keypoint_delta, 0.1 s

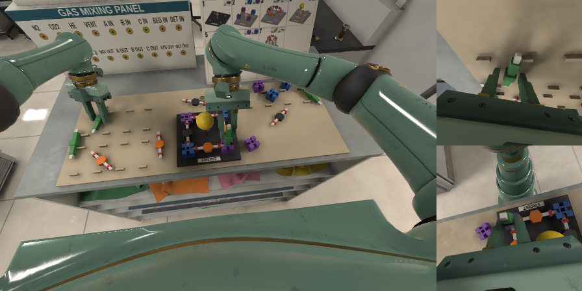R 27 407 260, 6 82 -57, -100 0 -10, 21. L -419 481 372, -9 91 -41, 98 0 -20, 37. Base. Camera 1389, 0 88 48, 100 0 0

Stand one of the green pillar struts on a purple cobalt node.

R500500501513501500487501498 L501501501463499506536499492 B500500500
